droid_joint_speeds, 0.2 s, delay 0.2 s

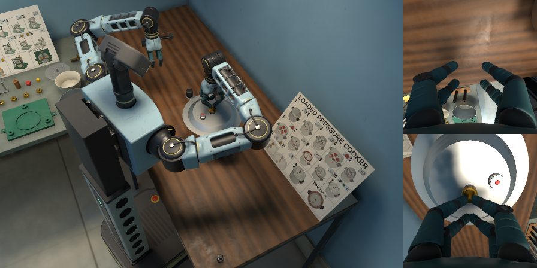R joints 98 34 -77 114 102 -99 -72, 385 -61 236, 4 7 -100, -90 44 0, 2, tips 18 -10 130, 19 9 131, -19 5 130, -19 -5 130. L joints 107 78 -85 125 -74 106 -64, 364 296 232, 0 0 -100, -41 -91 0, 39, tips 18 28 131, 19 -28 131, -19 -27 131, -19 27 131. Torso joints 650. Base. Camera -290 -797 1282, 40 47 -78, 76 -65 0

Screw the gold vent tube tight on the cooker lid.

[0.17, 0.03, -0.18, 0.01, 0.01, -0.01, 1.95, 1.00, 0.000, 0.000, 0.000, 0.000, 0.000, 0.000, 0.000, 0.000, 0.000, 0.000, 0.000, 0.000, 0.00, 0.01, 0.00, 0.00, 0.00, 0.00, 0.00, 0.65, 0.000, 0.000, 0.000, 0.000, 0.000, 0.000, 0.000, 0.000, 0.000, 0.000, 0.000, 0.000, -0.002, 0.000, 0.000, 0.00]
